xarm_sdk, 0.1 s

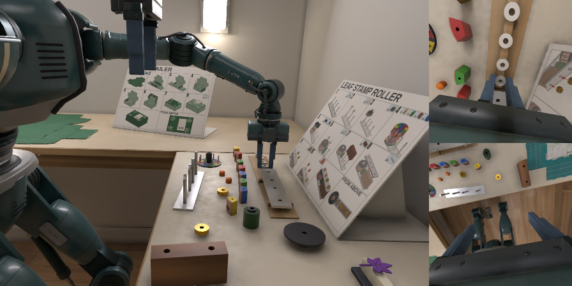R 317 -153 305, 0 0 -100, 0 -100 0, 110. L 600 155 26, 1 0 -100, 99 -11 1, 21. Base. Camera 410 -676 328, 5 96 -28, 100 -4 3
right.set_servo_cartesian([317.3, -153.2, 304.8, 180.0, 0.0, 0.0])
right.set_gripper_position(850)
left.set_servo_cartesian([600.4, 155.5, 25.9, 179.6, 0.2, 83.9])
left.set_gripper_position(165)
base.move(0.0, 0.0, 0.0)

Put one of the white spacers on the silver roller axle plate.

left.set_servo_cartesian([600.4, 155.5, 33.9, 179.5, 0.2, 84.0])
left.set_gripper_position(144)
base.move(-0.2, -0.1, 0.0)
